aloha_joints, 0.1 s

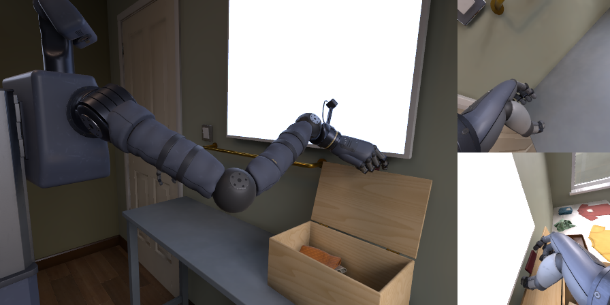R joints 34 52 -3 82 5 -75 111, 616 -660 360, 77 -17 -62, -21 -98 0, 43, tips 15 7 124, 15 86 125, 6 44 74, -10 40 66, -22 39 59. L joints 76 57 -100 99 53 -34 38, 580 241 149, 6 -2 -100, -92 39 -6, 52, tips 14 -14 124, 21 -80 126, 4 -80 126, -12 -81 121, -28 -83 109. Torso joints 799. Camera -224 -815 506, 77 62 -15, 63 -77 1
[1.321, 0.993, -1.741, 1.729, 0.918, -0.596, 0.671, 0.54, 0.014, -0.014, 0.124, 0.021, -0.080, 0.126, 0.004, -0.080, 0.126, -0.012, -0.081, 0.121, -0.028, -0.083, 0.109, 0.588, 0.908, -0.047, 1.439, 0.090, -1.306, 1.930, 0.45, 0.015, 0.007, 0.124, 0.015, 0.086, 0.125, 0.006, 0.044, 0.074, -0.010, 0.040, 0.066, -0.022, 0.039, 0.059, 0.799]

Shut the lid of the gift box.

[1.321, 0.993, -1.741, 1.729, 0.918, -0.596, 0.671, 0.54, 0.015, -0.014, 0.124, 0.021, -0.080, 0.126, 0.004, -0.080, 0.126, -0.012, -0.081, 0.121, -0.028, -0.083, 0.109, 0.587, 0.909, -0.045, 1.437, 0.091, -1.304, 1.930, 0.39, 0.015, 0.011, 0.124, 0.015, 0.081, 0.125, 0.006, 0.043, 0.073, -0.010, 0.040, 0.066, -0.021, 0.039, 0.059, 0.799]
